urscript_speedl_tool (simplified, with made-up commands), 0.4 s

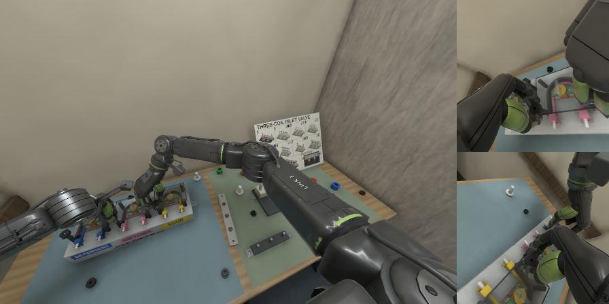R -262 480 323, 0 100 1, -75 0 -67, 17, tips 15 30 125, 23 61 125, 6 62 125, -10 43 56, -22 42 51. L -389 486 272, 0 100 0, 67 0 -74, 18, tips 14 -29 125, 24 -62 126, 6 -63 126, -10 -43 56, -22 -42 51. Base. Camera 1454, 0 61 79, 100 0 0

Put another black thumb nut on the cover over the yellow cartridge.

right: speedl(in_tool([-0.003, 0.006, 0.011, 0.00, 0.00, 0.00]), a=5)
right: rq_move(250)
right: set_thumb([0.000, 0.000, 0.000])
right: set_index([0.000, 0.000, 0.000])
right: set_middle([0.000, 0.000, 0.000])
right: set_ring([0.000, 0.000, 0.000])
right: set_little([0.000, 0.000, 0.000])
left: speedl(in_tool([0.000, 0.000, 0.000, 0.00, 0.00, 0.00]), a=5)
left: rq_move(248)
left: set_thumb([0.000, 0.000, 0.000])
left: set_index([0.000, 0.000, 0.000])
left: set_middle([0.000, 0.000, 0.000])
left: set_ring([0.000, 0.000, 0.000])
left: set_little([0.000, 0.000, 0.000])
set_base([0.000, 0.000, 0.000])
